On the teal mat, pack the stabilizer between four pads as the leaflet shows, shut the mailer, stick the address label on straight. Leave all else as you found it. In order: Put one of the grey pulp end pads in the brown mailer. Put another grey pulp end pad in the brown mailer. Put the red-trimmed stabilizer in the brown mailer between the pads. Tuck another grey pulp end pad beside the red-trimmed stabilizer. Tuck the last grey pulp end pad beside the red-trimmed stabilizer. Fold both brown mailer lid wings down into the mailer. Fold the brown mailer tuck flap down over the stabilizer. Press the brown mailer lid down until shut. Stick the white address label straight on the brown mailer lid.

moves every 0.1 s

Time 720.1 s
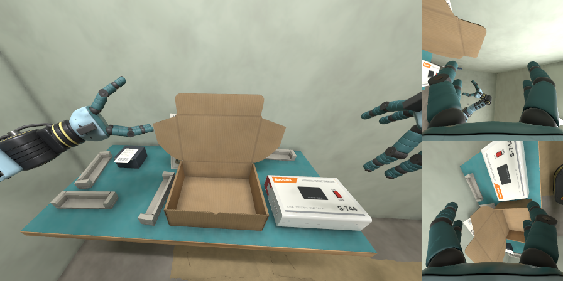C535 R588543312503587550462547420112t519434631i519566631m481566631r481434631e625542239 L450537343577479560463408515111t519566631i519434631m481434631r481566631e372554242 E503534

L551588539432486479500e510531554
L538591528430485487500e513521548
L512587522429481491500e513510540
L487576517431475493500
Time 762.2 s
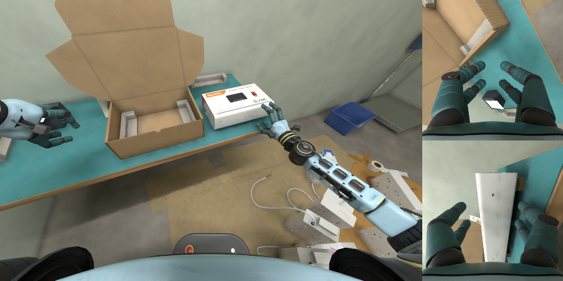C551 R557605370466505594502600496087t519448631i519551632m481551632r481449632e612592252 L394574319500587550466547419023t519520631i519480631m481480631r481520631e373551222 E500551

hold
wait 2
R500500498
R499500497
hold
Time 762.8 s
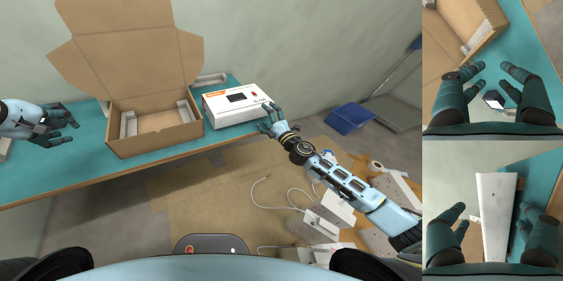C551 R557605370466505594502600495089t519447631i519553631m481552632r481448632e613592252 L394574319500587550466547419023t519520631i519480631m481480631r481520631e373551222 E500551

hold
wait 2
R500500500
R498500501500499500500 B500500498
R495501502 B500500495
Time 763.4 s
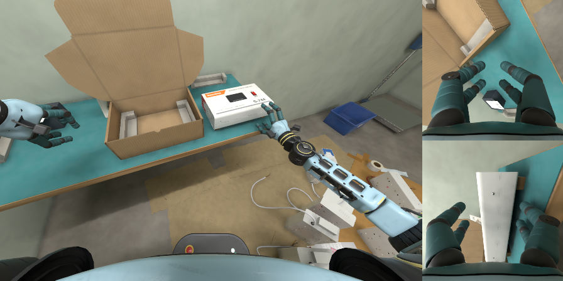C551 R557605370465505594502600495090t519447631i519553631m481552632r481448632e613592252 L394574319500587550466547419023t519520631i519480631m481480631r481520631e373551222 E500551

R492501503500498500500 B500500492
R489501504500498500500 B500501490
R487500505500497500500 B500501489
R484500506500496500500 B500500487
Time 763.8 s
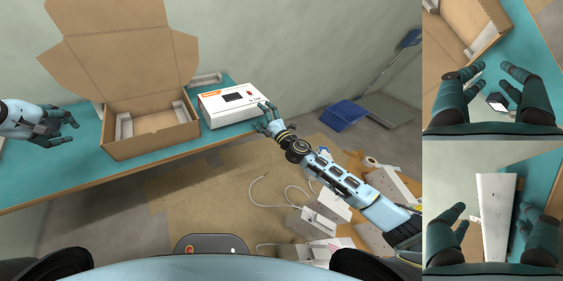C551 R553605371463505593502600495090t519447631i519553631m481553632r481448632e612592254 L394574319500587550466547419023t519520631i519480631m481480631r481520631e373551222 E500551

R481500506500496500500 B500500485
R480501507500496500500 B500501483
R477501507500496500500 B500501481
R475500507500495500500 B499501480
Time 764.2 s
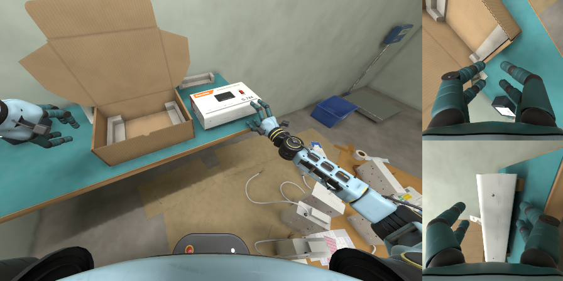C551 R546605374459505591502600496090t519447631i519553631m481553632r481448632e609593259 L394574319500587550466547419023t519520631i519480631m481480631r481520631e373551222 E500551

R474500508500494500500 B499501479
R472500507500494500500 B500501478
R471501508500494500500 B500500477
R470501507500494500500 B500500477
